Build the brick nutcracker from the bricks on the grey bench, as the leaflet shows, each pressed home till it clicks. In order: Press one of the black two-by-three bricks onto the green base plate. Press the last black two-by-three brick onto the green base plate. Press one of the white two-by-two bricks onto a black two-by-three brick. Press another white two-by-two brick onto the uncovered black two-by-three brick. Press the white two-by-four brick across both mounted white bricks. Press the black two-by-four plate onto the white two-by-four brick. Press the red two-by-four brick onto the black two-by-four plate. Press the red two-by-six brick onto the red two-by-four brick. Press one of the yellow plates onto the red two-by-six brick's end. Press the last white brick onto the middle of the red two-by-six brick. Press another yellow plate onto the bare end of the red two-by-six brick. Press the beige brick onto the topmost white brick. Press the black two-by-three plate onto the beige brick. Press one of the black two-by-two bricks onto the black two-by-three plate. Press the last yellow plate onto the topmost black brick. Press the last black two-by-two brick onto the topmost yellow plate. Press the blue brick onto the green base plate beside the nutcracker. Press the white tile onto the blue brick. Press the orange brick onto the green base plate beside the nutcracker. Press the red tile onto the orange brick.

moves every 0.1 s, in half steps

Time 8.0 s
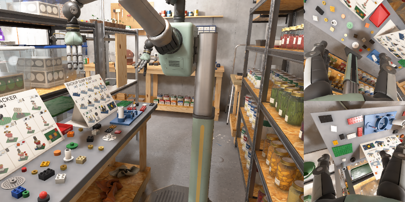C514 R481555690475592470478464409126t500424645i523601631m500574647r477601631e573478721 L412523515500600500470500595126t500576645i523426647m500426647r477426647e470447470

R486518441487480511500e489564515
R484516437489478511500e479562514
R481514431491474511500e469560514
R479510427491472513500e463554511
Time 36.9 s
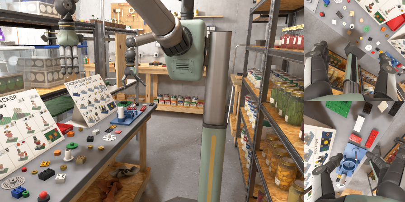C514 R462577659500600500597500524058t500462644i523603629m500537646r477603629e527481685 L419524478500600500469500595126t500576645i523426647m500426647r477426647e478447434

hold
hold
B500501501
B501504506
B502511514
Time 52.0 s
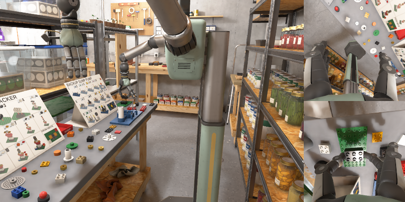C514 R445605707500600501596501472041t500469644i523587641m500528646r477587641e508497687 L429524457500600500451500587126t500576645i523426647m500426647r477426647e496447424

R504498498
hold
hold
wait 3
R504502500
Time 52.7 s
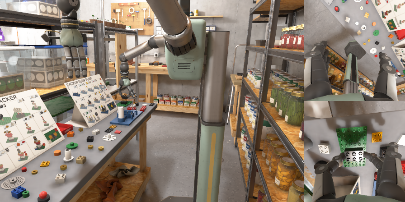C514 R446606707500600501596501472041t500469644i523587641m500528646r477587641e508497687 L429524457500600500451500587126t500576645i523426647m500426647r477426647e496447424

R506506502
R506516500
R504522500
R502522500
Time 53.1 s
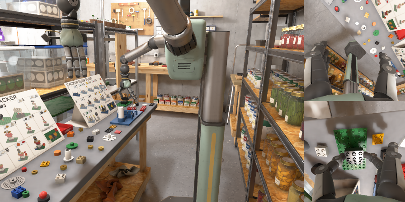C514 R447610707500600501596500472041t500469644i523587641m500528646r477587641e508498686 L429524457500600500451500587126t500576645i523426647m500426647r477426647e496447424

R502518498
R502514496500500500500
R502512496
R502508498
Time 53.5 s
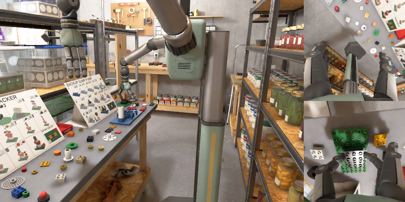C514 R446613707500600501596500472041t500469644i523587641m500528646r477587641e506500686 L429524457500600500451500587126t500576645i523426647m500426647r477426647e496447424

R502504500
R502504498
R502504498
R502504500
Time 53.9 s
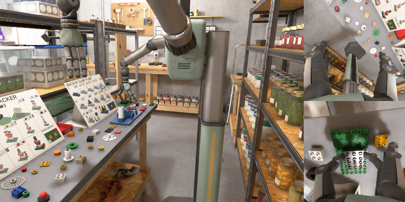C514 R446615707500600501596500472041t500470644i523587641m500528646r477587641e505501685 L429524457500600500451500587126t500576645i523426647m500426647r477426647e496447424

R502506500
R504512500500500498500
R506518502
R508524503
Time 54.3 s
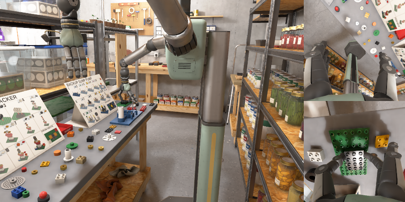C514 R446616707501600501596500472041t500470644i523587641m500528646r477588641e504501685 L429524456500600501451499587126t500576645i523426647m500426647r477426647e496447424

R510526503500500498500
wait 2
R510524503
hold
R510520503t500520494i500501499m500470489r500502499
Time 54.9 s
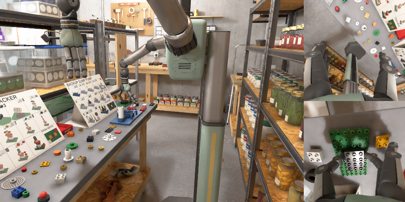C514 R446616707501600501596499472041t500470644i523587641m500528646r477589640e503502684 L429524456500600501451499587126t500576645i523426647m500426647r477426647e495447424

R506508502t500507499i500501500m500489498r500501500
R502496500t500499500m500500501
R502494500i500501499 L502496504
R504494500t500499500m500499500
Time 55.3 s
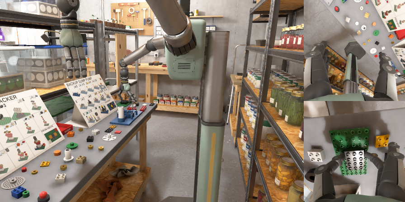C514 R446616707502600501596499472045t500468644i523587641m500531647r477588640e504501685 L429524457500600500452500587126t500576645i523426647m500426647r477426647e496447424

R504494498i500499501m500500499
R502492496t500498500i500498502m500502499r500501500
R502482498t500493500i500505497m500507499r500505496
R502468498t500491500i500509494m500508500r500510493
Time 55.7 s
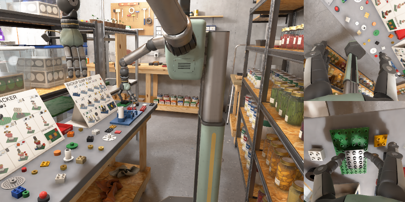C514 R447614707502600501596499472049t500466644i523587641m500533646r477588640e505501685 L429523457500600500451500587126t500576645i523426647m500426647r477426647e496447424

R501456492500498500500t500494500i500511492m500506500r500510493
R500448478500494500500t500502501i500512490m500498501r500511491
R501452452500484500500t500505501m500495501
R499460424500474500500
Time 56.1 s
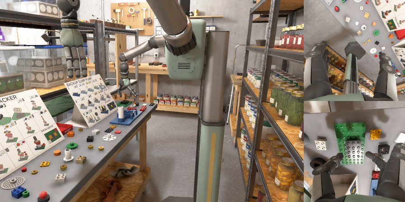C514 R446604702501600501598499478055t500463645i523598633m500535647r477599632e509496687 L429523457500600500451500587126t500576645i523426647m500426647r477426647e496447424

R495470404500468500500t500501500m500499500
R492478390500466500500t500507499i500503498m500489498r500502498e492484499
R490482384500464500500t500502500i500503497m500498500r500503497
R488484381498460498500t500506499m500492498r500502498
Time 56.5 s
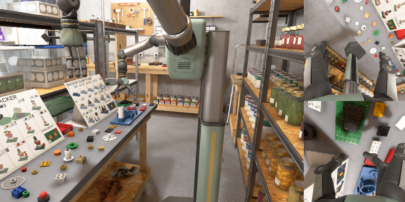C514 R445599678500600502600500504043t500468645i523601631m500528646r477599632e509493687 L429523457500600500451500587126t500576645i523426647m500426647r477426647e496447424

R484488381498460498500t500499500i500502498m500503500r500504496
R478492381498460500500t500499500
R472494382498462500500m500504501r500504496e431490467
R470494382500462500500e421484455
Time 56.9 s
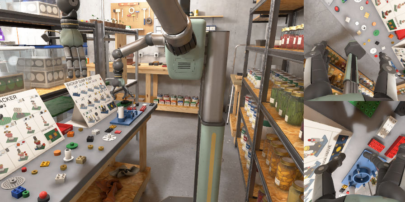C514 R440597652500600501594499534045t500468645i523602629m500530646r477599632e498492682 L429524457500600500451500587126t500576645i523426647m500426647r477426647e496447424

R470496382500464500500
R472500384498466500500
R474502384498468500500
R478504385500470500500
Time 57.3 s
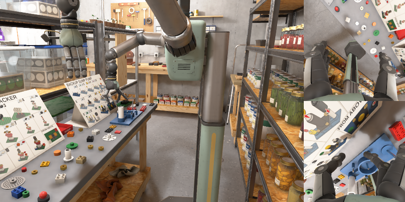C514 R434597626500600501582499558046t500467645i523602629m500531646r477599633e481491670 L429524457500600500451500587126t500576645i523426647m500426647r477426647e496447424

R480506383500472500500
R480508381498472500500
R480508383498472500500e436502416
R480508383498472500500
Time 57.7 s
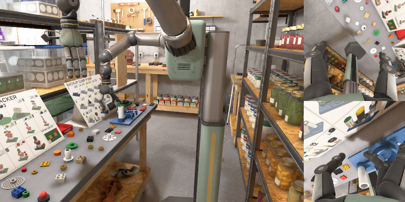C514 R429599600500600501567499574046t500467645i523602629m500531646r477599633e466492652 L429524456500600500451500587126t500576645i523426647m500426647r477426647e496447424

R482506381500472500500
R486506383500474500500
R488504385498476502500
R490504390498482502500
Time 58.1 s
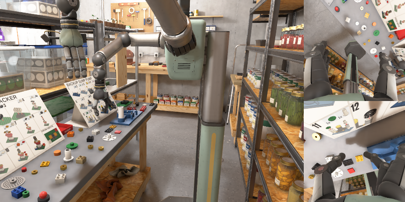C514 R426601573500600501551499586046t500467645i523602629m500531646r477599633e456494630 L429524456500600500451500587126t500576645i523426647m500426647r477426647e496447424

R495504398500488500500
R500508408500490500500
R502512422
R501516436498496502500
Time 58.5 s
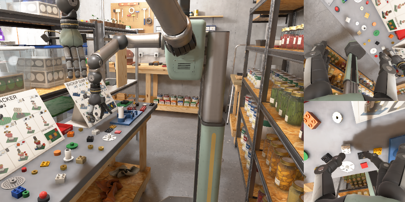C514 R425603552501600501544499590046t500467645i523602629m500531646r477599633e453497611 L429524456500600501451500587126t500576645i523426647m500426647r477426647e496447424

R503524458
R502530478500498500500
R501524492
R502518500
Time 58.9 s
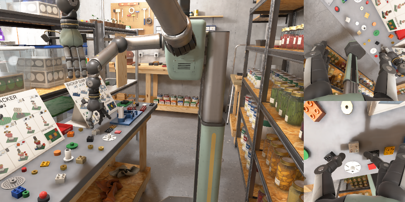C514 R425609545501600501543499590046t500467645i523602629m500531646r477599633e453502604 L429524456500600501452500587126t500576645i523426647m500426647r477426647e496447424

R502510502
hold
R502500502
hold
hold
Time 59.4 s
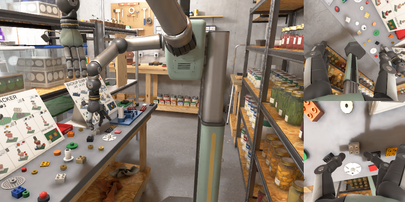C514 R425610545501600501543499590046t500467645i523602629m500531646r477599633e453503603 L429524456500600501451500587126t500576645i523426647m500426647r477426647e496447424

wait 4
R502498506
hold
hold
hold
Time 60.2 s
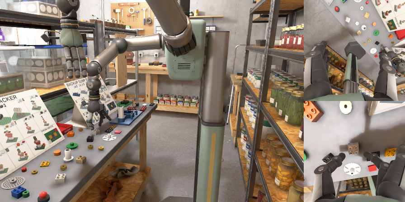C514 R425610546501600501543499590046t500467645i523602629m500531646r477599633e453503604 L429524456500600501451500587126t500576645i523426647m500426647r477426647e496447424

R498502502498500502500
R494508504
R496516504
R500522502t500501500m500499500
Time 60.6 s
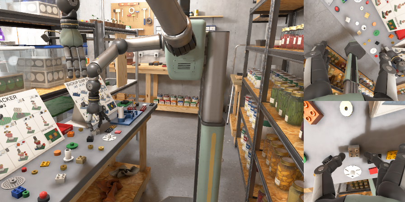C514 R424613546500600500543500590046t500467645i523602629m500531646r477599633e453504604 L429524456500600501451500587126t500576645i523426647m500426647r477426647e496447424

R502522502t500505500m500495500
R502518502t500508500m500492500
R504510502t500501500m500499500r500504497
R504504502t500507498i500498502m500489497r500502498
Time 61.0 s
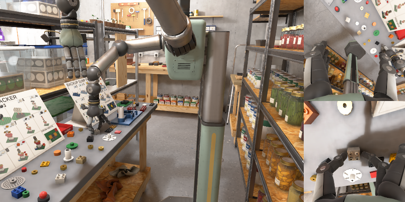C514 R424617546500600500543500590037t500472645i523602629m500526646r477600632e453507603 L429524456500600501451500587126t500576645i523426647m500426647r477426647e496447424

R502500502t500501500i500501500m500499500r500503497
Rt500504501m500496501r500502498
Rt500500501m500500501
Rt500511497i500498502m500483495r500498502
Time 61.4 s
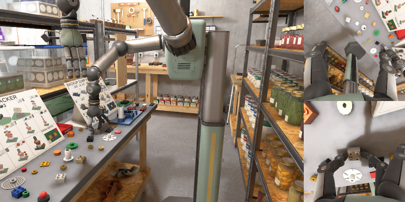C514 R424617546500600500543500590030t500475645i523602630m500522646r477602629e453507603 L429524456500600501451500587126t500576645i523426647m500426647r477426647e496447424

Rt500521492i500495504m500469486r500494505
Rt500524490i500493506m500466483
R502496502t500521492i500493506m500471486r500494505
R502484502t500519493i500494505m500472488r500494505
